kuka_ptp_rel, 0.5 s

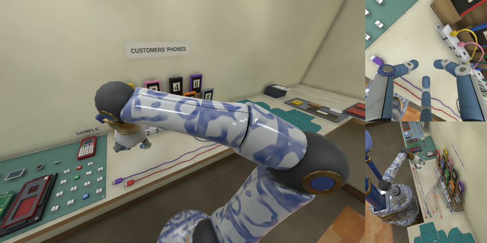R joints -76 -25 -27 107 -34 76 125, 384 126 99, 50 -1 -87, 25 -96 15, 36, tips 0 -26 146, 22 13 146, -23 13 146. Torso joints 195. Base. Head -26 35. Camera 19 112 417, 74 -36 -57, -44 -90 0

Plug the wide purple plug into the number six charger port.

PTP_REL {A1 2.76, A2 12.78, A3 -0.65, A4 -10.14, A5 19.06, A6 8.64, A7 19.38}
GRIP(35.9)
